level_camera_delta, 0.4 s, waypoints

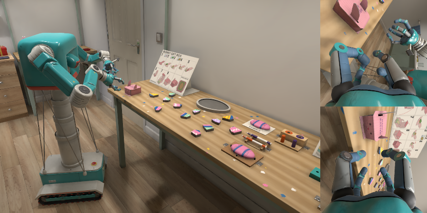R -272 501 1408, 65 58 50, 75 -58 -31, 50, tips 0 -31 123, 32 0 123, 0 32 123, -32 0 123. L -358 483 1603, 42 52 -75, 48 -82 -30, 23, tips 0 7 126, 19 0 91, 0 -30 123, -19 0 90. Base. Camera 615, 1 42 91, 100 -1 0

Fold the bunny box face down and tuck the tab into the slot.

done
